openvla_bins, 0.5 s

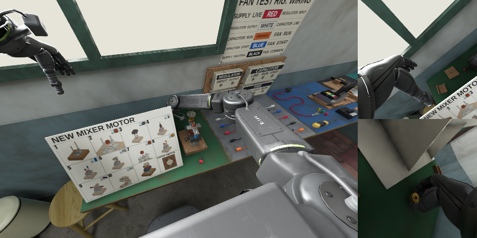R -104 55 714, -12 51 85, -82 43 -37, 24, tips 12 22 105, 20 58 105, 5 58 105, -8 34 55, -18 32 50. L -305 -105 321, 0 66 75, 31 71 -63, 81, tips 13 10 103, 18 -89 104, 3 -90 105, -11 -90 102, -24 -88 86. Base. Camera 1390, 0 -66 -75

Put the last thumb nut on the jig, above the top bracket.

128 128 128 128 128 128 12 130 137 125 127 124 127 128 124 126 128 128 126 128 128 127 128 128 128 128 128 128 255 128 128 128 128 128 128 128 128 128 128 128 128 128 128 128 128 128 128
